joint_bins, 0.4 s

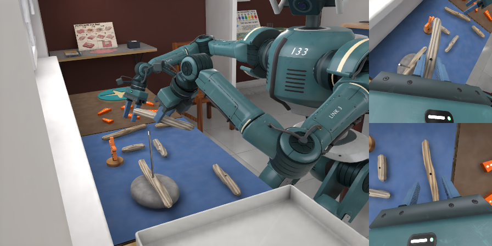R joints 87 80 -100 84 -82 52 -16, 500 -507 73, 41 12 -90, 29 -96 0, 56. L joints 68 18 -55 101 -112 79 7, 492 -56 222, 28 -59 -76, -90 -44 1, 24. Torso joints 320. Base. Camera 743 766 538, -33 -87 -37, -93 38 -5

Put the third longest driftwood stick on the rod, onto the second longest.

128 128 128 128 128 128 128 131 131 134 131 125 126 130 133 27 128 128 128 128
